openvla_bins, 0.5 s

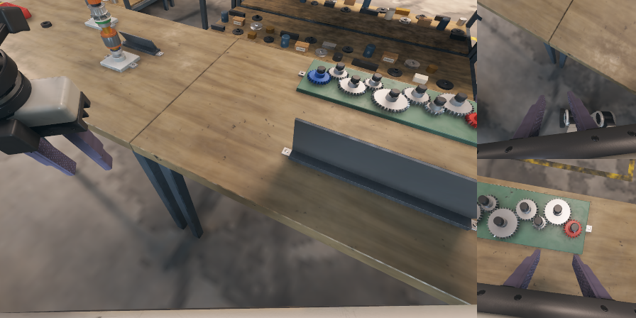R 586 -127 510, 10 41 91, 89 36 -26, 70. L -254 8 389, -3 44 90, 98 -15 11, 48. Base. Camera 1302, 0 -59 -81

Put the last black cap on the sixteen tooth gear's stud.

132 143 101 120 130 137 140 128 128 128 128 128 128 96 128 128 128
